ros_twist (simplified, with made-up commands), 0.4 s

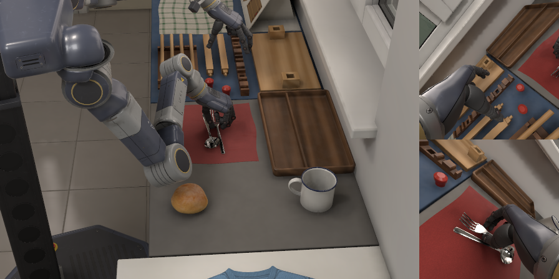R 458 -2 18, 0 0 -100, 98 -21 0, 14, tips 15 32 125, 24 61 125, 7 61 125, -10 41 65, -22 39 59. L 569 206 135, -1 0 -100, -86 52 0, 96, tips 15 12 123, 24 -105 124, 6 -106 125, -10 -40 67, -21 -39 60. Base. Camera -55 -1379 1155, 26 73 -63, 94 -34 0

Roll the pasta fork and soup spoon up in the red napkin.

right_twist: {linear: {x: 0.001, y: -0.001, z: 0.007}, angular: {x: 0.00, y: 0.00, z: 0.00}}
right_gripper: {position: 0.014}
right_thumb: {thumb_x: 0.000, thumb_y: 0.000, thumb_z: 0.000}
right_index: {index_x: 0.000, index_y: 0.000, index_z: 0.000}
right_middle: {middle_x: 0.000, middle_y: 0.000, middle_z: 0.000}
right_ring: {ring_x: 0.000, ring_y: -0.003, ring_z: 0.000}
right_little: {little_x: 0.000, little_y: 0.000, little_z: 0.000}
left_twist: {linear: {x: -0.001, y: -0.007, z: -0.005}, angular: {x: 0.00, y: 0.00, z: 0.00}}
left_gripper: {position: 0.096}
left_thumb: {thumb_x: 0.000, thumb_y: -0.010, thumb_z: 0.001}
left_index: {index_x: 0.001, index_y: 0.014, index_z: 0.001}
left_middle: {middle_x: 0.001, middle_y: 0.010, middle_z: 0.000}
left_ring: {ring_x: 0.000, ring_y: 0.000, ring_z: 0.000}
left_little: {little_x: 0.000, little_y: 0.000, little_z: 0.000}
cmd_vel: {linear: {x: 0.000, y: 0.000}, angular: {z: 0.000}}
